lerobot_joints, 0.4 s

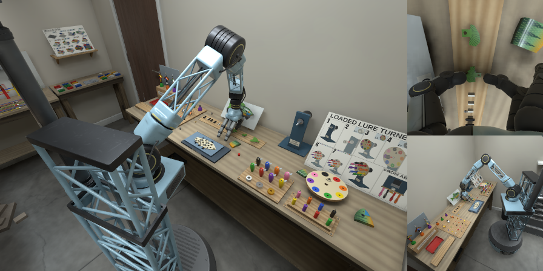R joints 37 48 29 99 -32 42 -151, 723 -186 20, 0 1 -100, -94 35 1, 33, tips 0 -30 157, 30 124 157, 0 27 160, -30 125 157. Torso joints 525. Base. Camera -332 -458 773, 73 35 -59, 40 -92 -4
{"j1.pos": 36.9, "j2.pos": 47.6, "j3.pos": 29.5, "j4.pos": 99.0, "j5.pos": -32.1, "j6.pos": 42.4, "j7.pos": -150.8, "grip.pos": 22, "thumb_x.pos": 0.0, "thumb_y.pos": -29.7, "thumb_z.pos": 157.5, "index_x.pos": 30.3, "index_y.pos": 124.2, "index_z.pos": 157.0, "middle_x.pos": 0.0, "middle_y.pos": 27.0, "middle_z.pos": 160.0, "ring_x.pos": -30.3, "ring_y.pos": 124.5, "ring_z.pos": 156.8, "t1.pos": 525.2, "forward.pos": 0.0, "left.pos": 0.0, "turn_left.pos": 0.0}

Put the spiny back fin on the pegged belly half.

{"j1.pos": 36.8, "j2.pos": 47.7, "j3.pos": 29.4, "j4.pos": 99.1, "j5.pos": -32.3, "j6.pos": 42.1, "j7.pos": -150.7, "grip.pos": 21, "thumb_x.pos": 0.0, "thumb_y.pos": -27.7, "thumb_z.pos": 157.5, "index_x.pos": 30.3, "index_y.pos": 124.3, "index_z.pos": 157.0, "middle_x.pos": 0.0, "middle_y.pos": 25.6, "middle_z.pos": 160.0, "ring_x.pos": -30.3, "ring_y.pos": 124.6, "ring_z.pos": 156.8, "t1.pos": 525.2, "forward.pos": -0.1, "left.pos": 0.0, "turn_left.pos": 0.0}
